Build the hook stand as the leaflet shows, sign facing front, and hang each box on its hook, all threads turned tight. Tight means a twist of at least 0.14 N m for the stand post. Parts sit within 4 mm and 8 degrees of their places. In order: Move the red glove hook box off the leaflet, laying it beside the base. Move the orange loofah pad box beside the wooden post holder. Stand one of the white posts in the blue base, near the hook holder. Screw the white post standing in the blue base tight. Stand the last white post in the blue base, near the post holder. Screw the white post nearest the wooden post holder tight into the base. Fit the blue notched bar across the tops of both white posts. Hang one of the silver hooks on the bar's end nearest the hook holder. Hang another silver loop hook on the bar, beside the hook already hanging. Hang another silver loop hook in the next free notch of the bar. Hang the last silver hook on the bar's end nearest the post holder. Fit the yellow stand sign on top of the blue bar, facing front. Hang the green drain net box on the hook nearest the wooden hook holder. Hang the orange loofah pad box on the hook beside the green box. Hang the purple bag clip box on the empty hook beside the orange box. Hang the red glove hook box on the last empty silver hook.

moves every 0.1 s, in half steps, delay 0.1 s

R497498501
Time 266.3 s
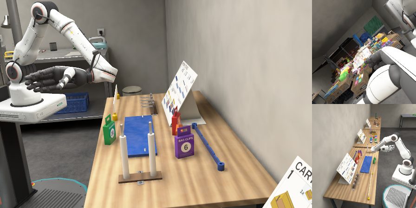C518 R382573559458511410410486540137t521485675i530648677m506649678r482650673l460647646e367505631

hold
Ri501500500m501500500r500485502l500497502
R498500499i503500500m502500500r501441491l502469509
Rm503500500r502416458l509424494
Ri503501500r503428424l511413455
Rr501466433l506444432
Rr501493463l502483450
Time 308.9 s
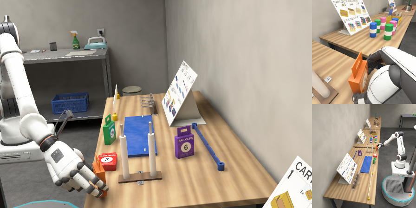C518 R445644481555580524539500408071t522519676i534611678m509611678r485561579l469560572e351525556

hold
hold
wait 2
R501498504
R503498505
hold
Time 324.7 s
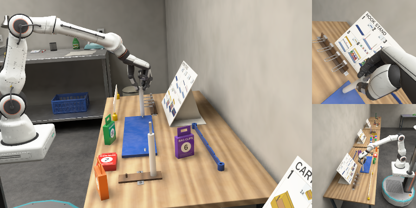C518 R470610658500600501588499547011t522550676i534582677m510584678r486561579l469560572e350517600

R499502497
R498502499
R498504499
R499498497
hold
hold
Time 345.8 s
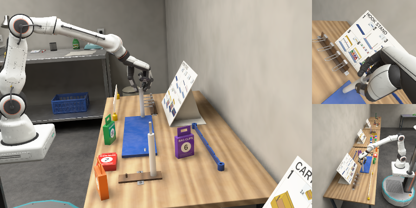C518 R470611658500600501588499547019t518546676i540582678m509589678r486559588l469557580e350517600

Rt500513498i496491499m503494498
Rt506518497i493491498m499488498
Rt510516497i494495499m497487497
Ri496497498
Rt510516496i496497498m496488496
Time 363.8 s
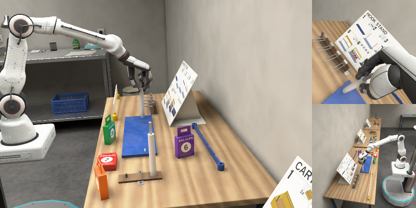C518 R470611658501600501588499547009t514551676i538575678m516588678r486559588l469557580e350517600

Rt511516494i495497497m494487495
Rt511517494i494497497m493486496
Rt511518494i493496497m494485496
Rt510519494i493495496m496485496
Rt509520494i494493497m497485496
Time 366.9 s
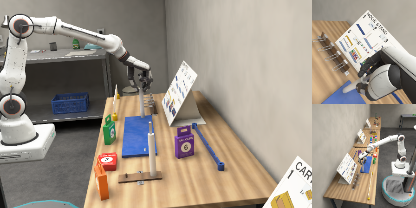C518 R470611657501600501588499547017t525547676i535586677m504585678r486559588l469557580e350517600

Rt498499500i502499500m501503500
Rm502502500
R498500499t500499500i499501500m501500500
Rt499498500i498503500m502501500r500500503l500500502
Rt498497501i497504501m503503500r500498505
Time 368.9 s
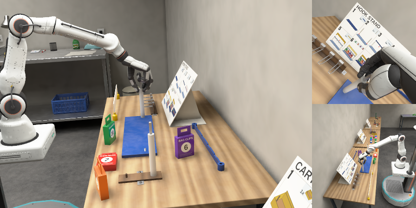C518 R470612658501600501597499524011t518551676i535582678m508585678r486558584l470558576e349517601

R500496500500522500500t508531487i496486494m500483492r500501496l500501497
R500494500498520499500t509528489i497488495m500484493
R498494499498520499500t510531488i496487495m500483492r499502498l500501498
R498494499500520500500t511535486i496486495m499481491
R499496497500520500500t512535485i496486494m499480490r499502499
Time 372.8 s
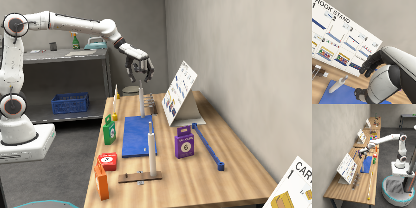C518 R472595643501600500600499492046t521533677i534600678m509600678r486557594l469555585e345516599

R512492384500498500500
R511494386500498500500
R511494386498498499500
R512494384498498499500
R511494386498498499500
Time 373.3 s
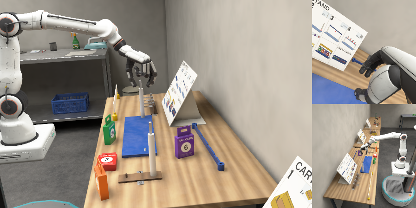C518 R476593612500600501600500495046t521533677i534600678m509600678r486557594l469555585e341515593

R513492388498496499500
R513492386
R512494384497498501500
R508498389499498502500
R507496386500496500500
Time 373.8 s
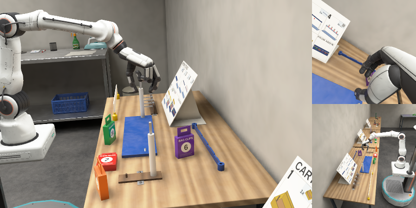C518 R480592582500600501600500499046t521533677i534600678m509600678r486557594l469555585e344516589

R507496386498496499500
R509496387498496499500
R508498389
R508498384499498502500
R509498387499496502500
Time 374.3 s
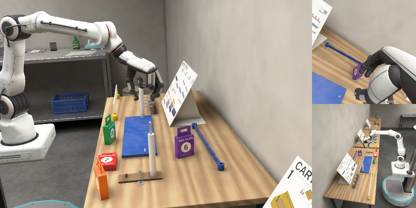C518 R484591549499600502600501503046t521533677i534600678m509600678r486557594l469555585e355519580

R509498387
R509498387498498499500
R509496387498496499500
R508498391500496500500
R506500401500498500500
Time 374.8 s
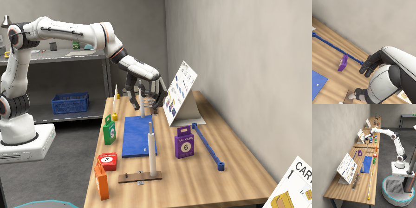C518 R487591518499600502600501507046t521533677i534600678m509600678r486557594l469555585e368528565

R505504422
R503508453
R500516481498500499500
R499516497
hold
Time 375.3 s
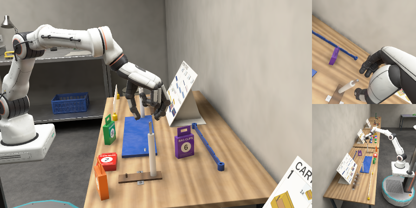C518 R489594506499600502600501507046t521533677i534600678m509600678r486557594l469555585e373534558

hold
hold
R497498503
R499510504t500505500i500496500m500495500
R502538507501498498500
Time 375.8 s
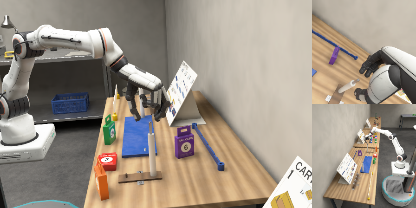C518 R489595506499600502600501507046t521533677i534600678m509600678r486557594l469555585e373534558

R503560510i500496500
R502570507501498498500t500506499i500497500m500496499r500500499l501500499
R501562504t500501500i500499500m500499500r500501500l501500500
R497548501t500504499i500498500m500497499r500500499l501500499
R497528501t500498500i500501500m500501500r500500501l500500501
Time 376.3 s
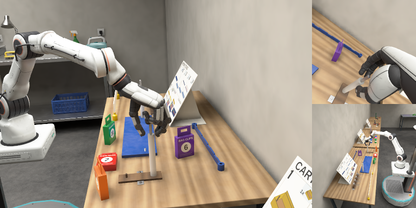C518 R490612508500600503600500509033t521540676i534595678m509594678r486557593l470555584e374534558

hold
R497500501t500497501i500501500
hold
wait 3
R497496503
hold
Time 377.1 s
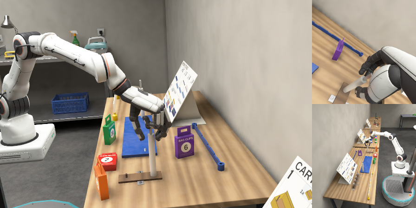C518 R490613508500600503600500509036t521538677i534595678m509595678r486557594l470555585e374534558

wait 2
Rt500506500i500496500m500496500
hold
Rt500506500i500496500m500495500
Rt500505500i500496500m500495500
Rt500504500i500496500
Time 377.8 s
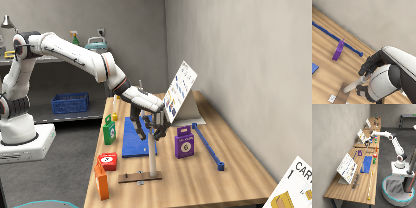C518 R490613508500600503600500509027t521543677i534592678m509591678r486557594l470555585e374534558

Rt500504500i500496500m500495500
Rt500505500i500495500m500495500
Rt500505500
Rt499500500i500495500m500501500
Rt500506498i499498499m500497498r500500499
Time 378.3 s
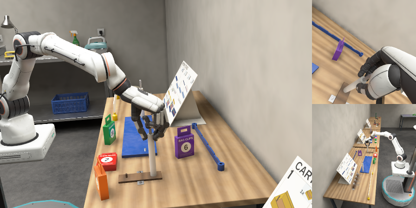C518 R490613508500600503600500509016t522548677i534585678m509585678r486557594l470555585e374534558

Rt501520493i498492497m500490496r500500496l501501497
Rt503529489i498489495m500486494l501501496
R497486503t503527490i498488496r500500496
R497464503r500500496l501501496
R494452517t503527490i498488496m499486494r500500496
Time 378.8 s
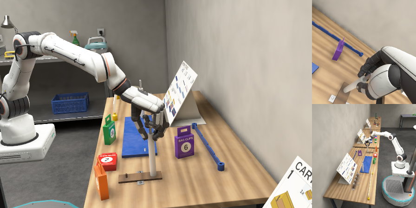C518 R490613508500600503600500509013t522551676i534584677m509585678r486557590l470556581e373534558

R488462547501502498500t504531488i497486495m499484493r500500496l501501497
R482478578501504498500t504534486i497484494m498482492r500501496l500501497
R478484596501506498500t504536485i497483494m498481491r500501496l500501497
R479486599500508500500r500501496l500501497
R478488602502508501500r499501496l500501497
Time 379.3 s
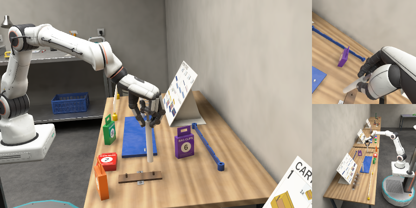C518 R486605525502600503600498505011t522552676i534584678m507584678r486558584l470558576e363524570

R478488602502506501500
R479486600499504502500i496483493r499502498l500501498
R479488592499504502500
R483492575
R489500545r500502499
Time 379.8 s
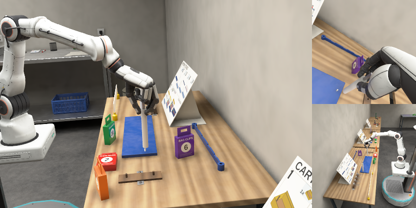C518 R480603550501600502600499499011t522552676i534583677m507584678r486560580l469559573e351518582

R495510520
R499516504
hold
R498498499500502500500
hold
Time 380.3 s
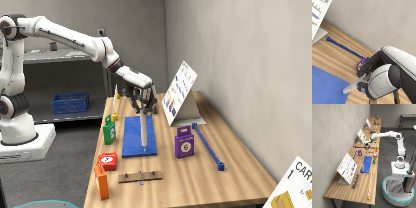C518 R479605554500600503600500499011t522552676i534583677m507584678r486561580l469559572e351518582

R497498501500500500500
hold
hold
R496506499501500498500
R494516498499500496500
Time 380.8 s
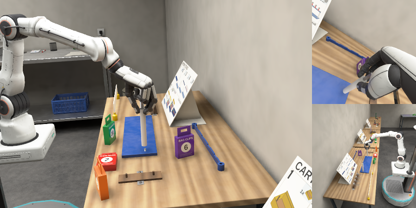C518 R479605554500600503600500499011t522552676i534583677m507584678r486561580l469559572e351517582

R494514498
hold
hold
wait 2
R498500499
R498502499
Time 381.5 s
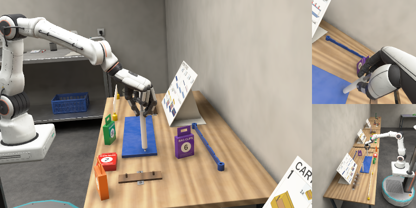C518 R479608554502600502600498499011t522552676i534583677m507584678r486561580l469559572e350517582

R498504499
R498506499501500498500
R498506499
R498504499
R497504501
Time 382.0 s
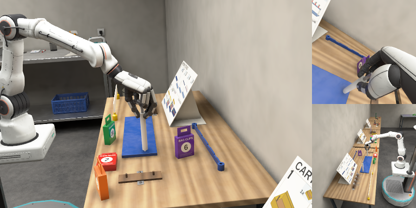C518 R479610554503600503600497499011t522552676i534583677m507584678r486561580l469559572e351517582

R497504501
R497502501t503534486i496482493m501482491
R497498501
hold
R497498501
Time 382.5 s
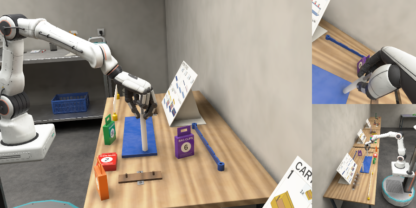C518 R479610554503600503600497498011t522552676i535583677m509584678r486561580l469559572e351517582

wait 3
Rt501508497i499496498m499497498r500499501l500500501
Rt500496500i503503500m497503500r500499503l500499502
Rt499495500i504502500m497504500r500499504l501499503
Rt496496500i505499500m501505500l501499503
Rt493499500i505495500m505505500r500500503l501500503
Rt491502500i504493500m508505500
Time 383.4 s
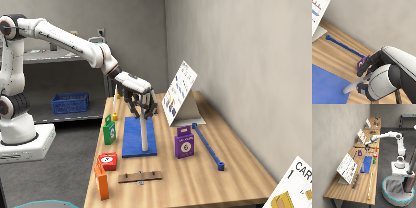C518 R479610554503600503600497499019t519547676i540585677m507589678r486560584l469558576e351517582

Rt493504500i502493500m506502500r500500502
Rt499508499i498493499m504497499l501499501
Rt505515497i494492498m501490497r500499502
Rt507518496i492492498m499487497l500500501
Rt510515497i495497499m498486496l500500501
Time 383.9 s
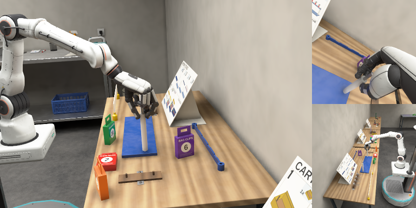C518 R479610554503600503600497499009t513553676i540575677m516590677r486559586l470558578e351517582

Rt510515496i496497499m496486496
Rt511515496i496498498
Rt511516495i495497498m494486496
Rt511517494i494497497m494485496r500500501l501500501
Rt511518493i493496496m494484496
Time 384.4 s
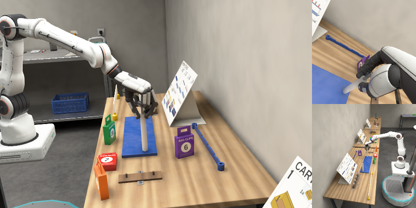C518 R479610554503600503600497499011t518552677i536581678m512588678r486559587l469558579e351517582

Ri493495496m496484496
Rt507519493i493493496m498485496
Rt505520494m499487497
Rt503501500i498501500m498496500
Rt503498500i501503500m495499500
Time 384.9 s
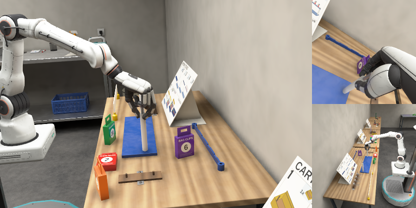C518 R479610553503600502600497499009t531553676i528589678m505578678r486559588l470558580e351517582

Rt501497500i502503500m496501500
Rt497496499i506500499m498505499
Rt489496500i510495500m505510500
Rt482498500i512489500m511513500
Rt483501500i508487500m513510500
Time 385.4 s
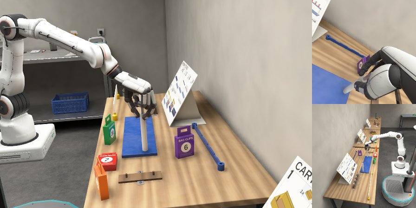C518 R479610554503600503600497499017t528549676i534590678m502583677r486559588l470558580e351517582

Rt491506499i502489499m509503499
Rt500513498i496491498m504494498
Rt506518496i493491497m500488497
Rt510516497i495496499m498486497
Rt510515496i496497499
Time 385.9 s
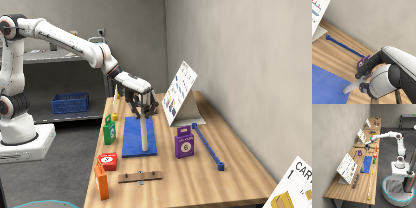C518 R479610554503600503600497498009t513553676i539576677m516590677r486559588l470558580e351517582

Rt510515496m496486496
Rt511516495i495497498m495486496
Rt511516494i494497497m494485496
Rt511517494i493497497m494485496
Rt510519493i493496496m495484496
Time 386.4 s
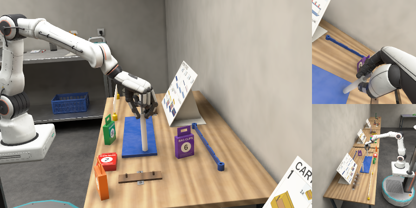C518 R479610554503600503600497499011t518552677i537581678m512588678r486559588l470558580e351517582

Rt509520493i493494496m496485496
Ri494492496m498486496
Rt504503499i496501499m497495499
Rt503500500i499503500m496498500
Rt503498499i501504499m495500500
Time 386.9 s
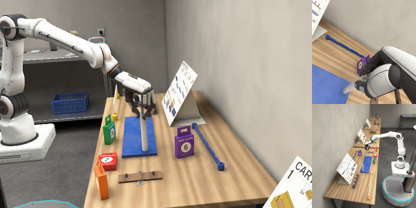C518 R479610554503600502600497499011t530552676i528590678m504579678r486559588l470558580e351517582

Rt500497500i504501500m497502500
Rt492495500i509497500m502508500
Rt484497500i512490500m509512500
Rt481500500i511487500m513512500
Rt487503500i505488500m511506500
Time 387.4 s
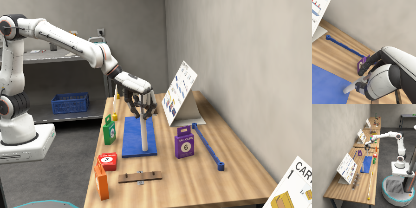C518 R479610554503600503600497499018t521548676i539586678m506588678r486559588l470558580e351517582

Rt497510499i498491499m506497499
Rt505516497i493491498m501489498
Rt507518496i493492497m499487497
Rt510515497i496497499m498486496
Rt511515495i496497498m496487495
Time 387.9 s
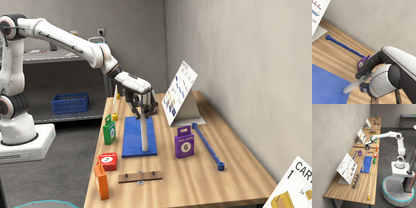C518 R479610554503600503600497499009t513553676i539576678m516590678r486559588l470558580e351517582

Rt511515495i496498498m495486495
Rt512516494i495497497m494486495
Rt511517494i494497497m494485496
Rt511518494i493496497m495484496
Rt510519494i492494497m496484497
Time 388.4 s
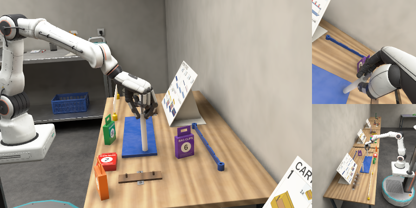C518 R479610554503600503600497499012t519552676i536582678m511587678r486559588l470558580e351517582

Ri493492496m498486496
Rt504520494i495491496m499487497
Rt503501499i499502499m497497500
Rt503498499i501504499m495500500
Rt501496499i503503499m496502499
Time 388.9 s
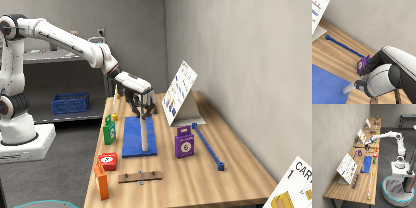C518 R479610553503600502600497499010t531553677i528590678m504577678r486559588l470558580e351517582

Rt495496500i507499500m500507500
Rt487496500i511493500m506511500
Rt482499500i512487500m512513500
Rt484502500i507487500m512508500
Rt493507499i501490499m508501499
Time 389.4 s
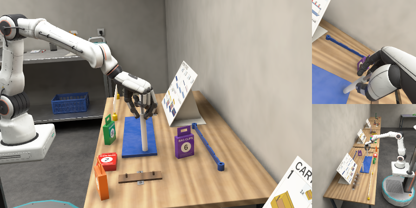C518 R479610554503600503600497499018t517548676i542583678m510590677r486559588l470558580e351517582

Rt502514498i495491498m503492498
Rt507518496i493491497m500488497
Rt510515497i495496499m498486496
Rt510515496i495497499m496486496
Rt511515496i495497499m495486496
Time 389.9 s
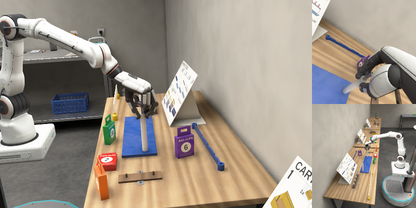C518 R479610554503600503600497498009t514553676i539576677m516590678r486559588l470558580e351517582

Rt511516495i495497498m494486496
Rt511517494i494497497m494485496
Rt511518493i493496496m495485496
Ri493495496m496485496
Rt507519493i493493496m497485496
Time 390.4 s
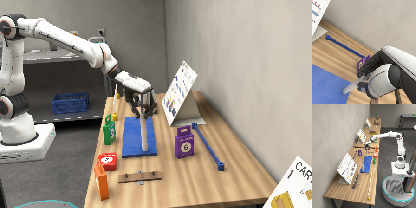C518 R479610554503600503600497499012t523552677i533585678m508585678r486559588l470558580e351517582

Rt505520494
Rt504502500i497501500m498496500
Rt503499500i500503500m496499500
Rt503497499i502504499m496500500
Rt499497499i505501499m498503500
